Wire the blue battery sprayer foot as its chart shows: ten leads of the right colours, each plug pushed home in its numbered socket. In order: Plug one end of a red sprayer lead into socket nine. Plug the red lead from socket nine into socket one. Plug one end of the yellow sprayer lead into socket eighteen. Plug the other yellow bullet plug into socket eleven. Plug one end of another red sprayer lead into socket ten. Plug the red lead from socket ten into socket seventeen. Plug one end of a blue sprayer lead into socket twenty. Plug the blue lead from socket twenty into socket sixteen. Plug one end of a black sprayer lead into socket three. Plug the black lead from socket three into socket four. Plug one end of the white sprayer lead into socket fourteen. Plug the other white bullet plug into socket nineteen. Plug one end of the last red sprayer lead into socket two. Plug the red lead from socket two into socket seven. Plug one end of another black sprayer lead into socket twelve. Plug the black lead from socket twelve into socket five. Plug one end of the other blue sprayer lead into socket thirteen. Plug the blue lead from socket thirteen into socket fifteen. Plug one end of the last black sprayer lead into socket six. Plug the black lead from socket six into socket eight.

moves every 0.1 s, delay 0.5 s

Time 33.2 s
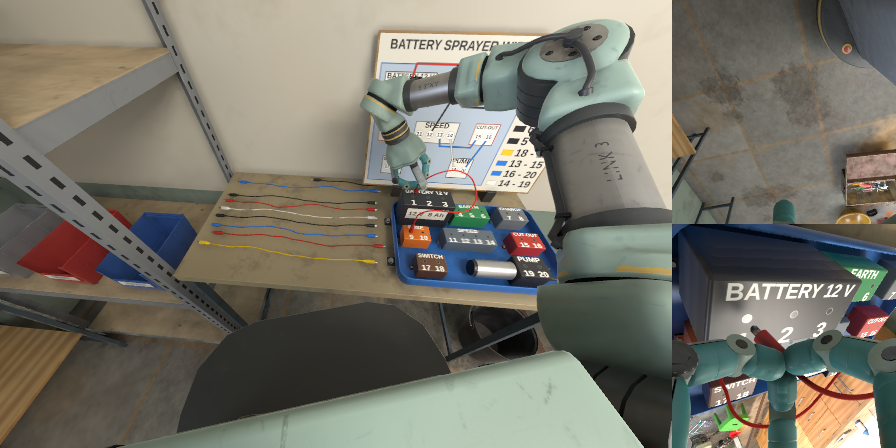C551 R553600367554583482577444471001t500492630i509503633m492503633e570526332 L395552264500600500598500518142t500582647i571459647m429459647e355531220 E490550

hold
R501502500
R500502500
R498501501
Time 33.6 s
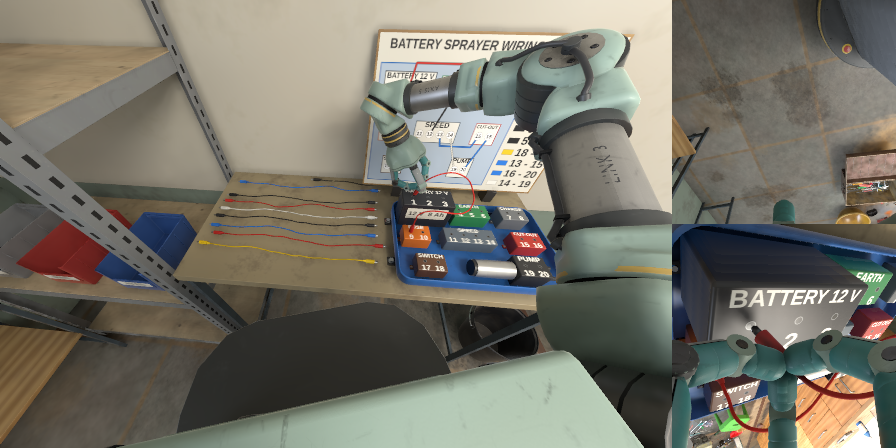C551 R553601367553583482578444471001t500492630i509503633m492504633e571528332 L395552264500600500598500518142t500582647i571459647m429459647e355530220 E490550

hold
R497501500
R497502500
R497502500
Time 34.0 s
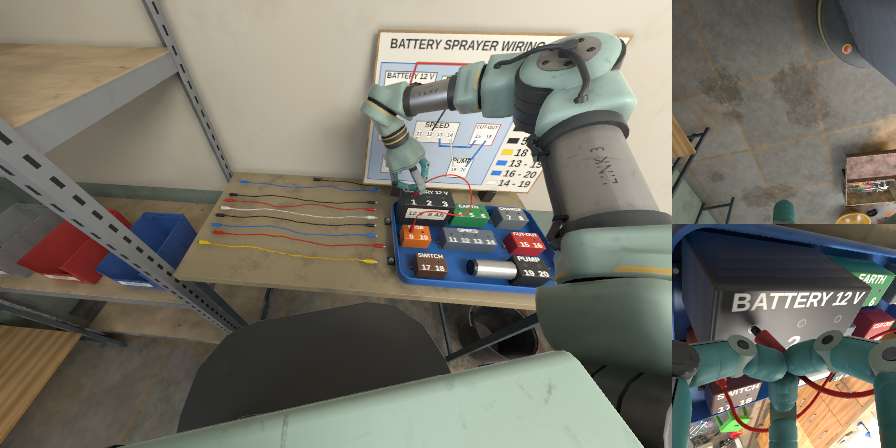C551 R553602367553583482578444471001t500493630i509504633m492504633e571529332 L395552264500600500598500518142t500582647i571459647m429459647e355530220 E490550

R497502500500500501500
R499502500502500505500
R500502499503500509500
R502502499504500514500
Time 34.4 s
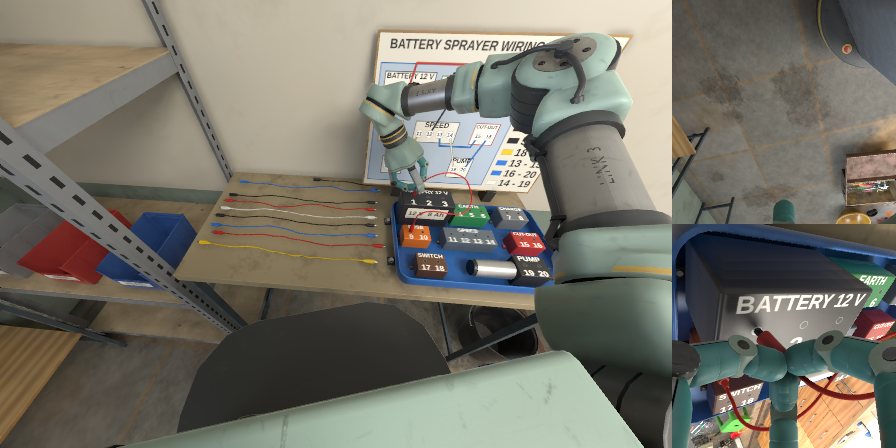C551 R553602367553583482578444471001t500493630i509504633m492504633e570529333 L395552264500600500598500518142t500582647i571459647m429459647e355530220 E490550

R503501498505499517500
R503502498506499519500i491496495
R503502498507500521500
R503502499507500522500
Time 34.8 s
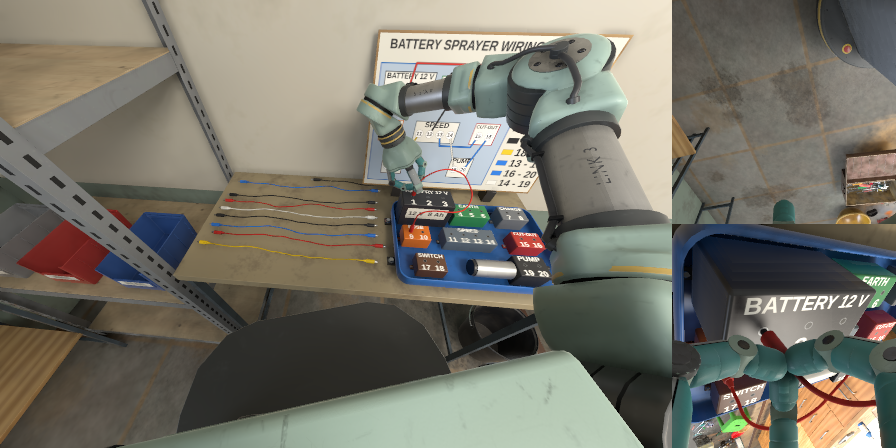C551 R551602368552583482578445470001t500493630i509504632m492504633e569529333 L395552264500600500598500518142t500582647i571459647m429459647e355530221 E490550

R503502499507500524500
R504502499508500524500
R504502498508500524500
R503502498506500518500
